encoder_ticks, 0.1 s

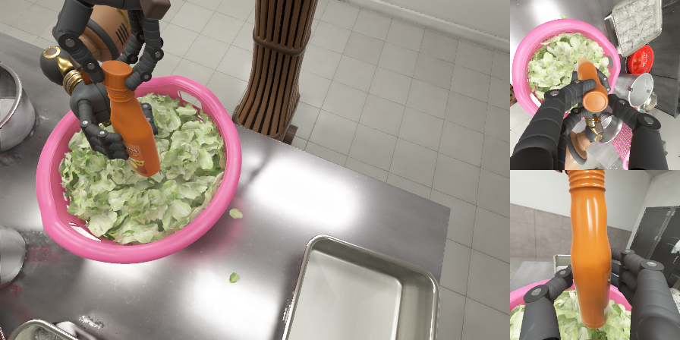R joints 55 -2 37 90 -68 -16, 807 3 481, 36 93 4, 89 -35 30, 42, tips 0 -34 145, 23 27 146, 0 26 146, -23 25 146. L joints 72 -21 61 -8 -106 164, 764 14 608, 45 -12 -88, 76 -47 45, 33, tips 0 26 144, 23 -8 146, 0 -25 146, -23 -10 147. Torso joints 939. Camera 925 277 888, -34 -12 -93, -39 92 3
2672,2025,2473,3076,1279,1865,42,0,-34,145,23,27,146,0,26,146,-23,25,146,2871,1814,2741,1959,841,3915,33,0,26,144,23,-8,146,0,-25,146,-23,-10,147,939

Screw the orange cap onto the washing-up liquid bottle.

2669,2025,2480,3073,1279,1866,28,0,-8,137,23,11,142,0,11,142,-23,12,143,2876,1814,2731,1958,843,3916,18,0,2,135,23,1,143,0,-10,141,-23,4,140,940
